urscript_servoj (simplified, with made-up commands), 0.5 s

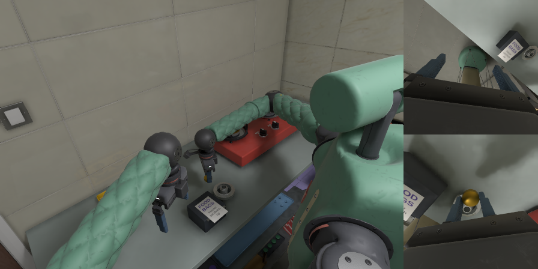R joints 69 60 -77 133 78 -93 35, 559 -236 89, 0 0 -100, 58 -81 0, 38. L joints 99 51 -78 138 108 -98 89, 486 146 319, 0 0 -100, 0 -100 0, 110. Torso joints 634. Base. Camera 193 521 863, 38 -75 -54, -91 -40 -7
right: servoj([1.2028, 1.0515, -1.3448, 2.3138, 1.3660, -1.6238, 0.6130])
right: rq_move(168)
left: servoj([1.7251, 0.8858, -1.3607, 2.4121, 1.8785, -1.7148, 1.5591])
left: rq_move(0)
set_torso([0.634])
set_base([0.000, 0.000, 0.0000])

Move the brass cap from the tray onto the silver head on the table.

right: servoj([1.1693, 1.1484, -1.3758, 2.4474, 1.3286, -1.5865, 0.5923])
right: rq_move(255)
left: servoj([1.7241, 0.8853, -1.3619, 2.4101, 1.8768, -1.7151, 1.5573])
